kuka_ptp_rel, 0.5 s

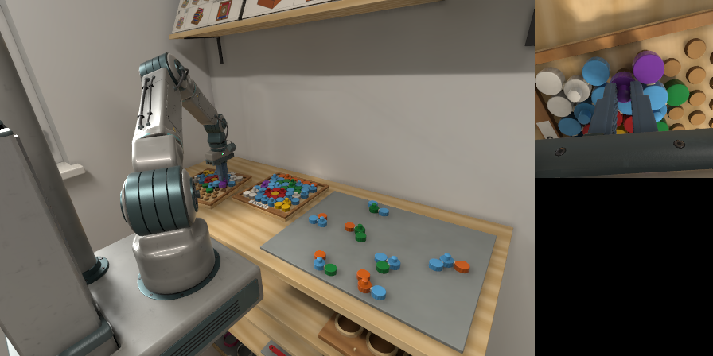R joints -56 54 -20 79 21 51 116, 495 428 63, -1 0 -100, -100 -8 1, 13. Torso joints 540. Base. Camera -123 -471 524, 63 66 -41, 69 -72 -9

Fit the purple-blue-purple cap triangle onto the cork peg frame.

PTP_REL {A1 0.25, A2 1.54, A3 0.47, A4 0.00, A5 0.43, A6 -1.58, A7 -0.27}
GRIP(0.0)
